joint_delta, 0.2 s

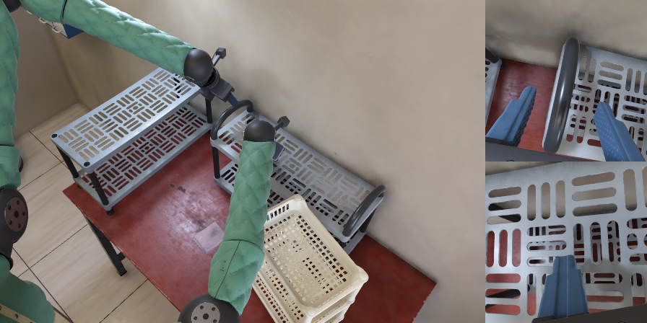R joints 92 -20 -93 59 -93 57 29, 739 573 274, 17 48 -86, 81 -57 -16, 0. L joints 6 124 -19 117 85 -54 75, 617 701 386, 36 35 -87, 70 -71 0, 60. Torso joints 663. Camera 624 -231 1234, 3 62 -78, 100 -5 0

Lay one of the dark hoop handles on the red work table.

R495499496497497496499500 L485489501494485506506500
